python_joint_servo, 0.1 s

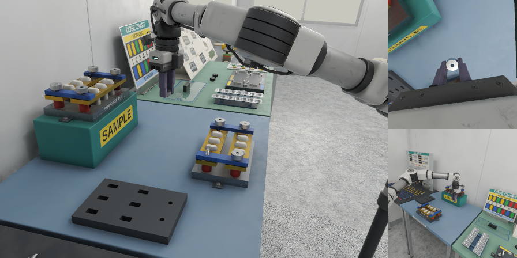R joints -25 111 94 79 69 90 -35, 803 -159 129, 1 0 -100, -32 -95 0, 25. Torso joints 596. Base. Camera 596 683 429, 13 -89 -44, -99 -16 4
arm.servo_j([-0.438, 1.929, 1.644, 1.387, 1.213, 1.564, -0.606])
arm.gripper.move(0.025)
torso.move(0.596)
base.move(0.000, 0.000, 0.000)

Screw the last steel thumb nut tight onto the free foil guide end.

arm.servo_j([-0.557, 1.934, 1.557, 1.502, 1.217, 1.608, -0.965])
arm.gripper.move(0.001)
torso.move(0.597)
